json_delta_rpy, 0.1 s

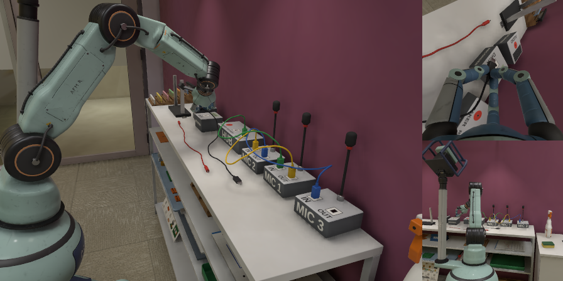R 508 381 122, 11 78 -62, 85 25 47, 8, tips 0 -16 146, 4 2 141, -13 11 146. Base. Camera 174 -781 424, 29 89 -35, 95 -31 0

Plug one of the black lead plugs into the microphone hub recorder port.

{"arm": {"position": {"x": 4.1, "y": -8.8, "z": 1.7}, "rotation": {"roll": -3.7, "pitch": -0.4, "yaw": 1.7}, "grip": 0.00}}
